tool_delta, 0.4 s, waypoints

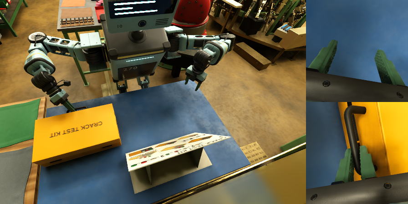R -400 715 465, 57 74 -36, 27 -58 -77, 12. L 284 673 652, 0 100 1, 75 1 -66, 67. Base. Camera 812, 5 80 60, 100 -6 0

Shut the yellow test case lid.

R496492502500499501497 L500499500 B500500500
